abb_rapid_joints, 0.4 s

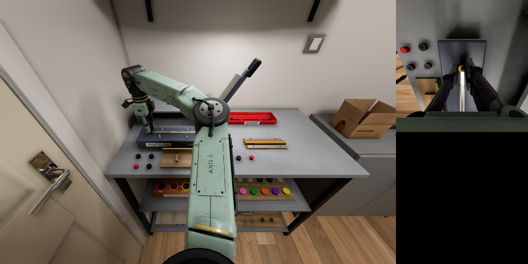R joints 11 107 -91 66 -74 96 -34, 800 243 89, 0 0 -100, 100 0 0, 14. Torso joints 617. Base. Head 0 38. Camera 242 1 509, 78 1 -62, 1 -100 0
MoveAbsJ [11.1,106.8,-91.0,66.3,-74.2,96.0,-34.1], vmax, fine, tool0;
g_MoveTo 14.5;
Set_torso [617.1];
Set_base [0.0,0.0,0.0];
Set_head [0.5,38.5];

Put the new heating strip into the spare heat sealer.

MoveAbsJ [11.8,106.6,-90.9,67.4,-74.5,95.1,-33.7], vmax, fine, tool0;
g_MoveTo 9.7;
Set_base [0.1,-0.1,0.0];
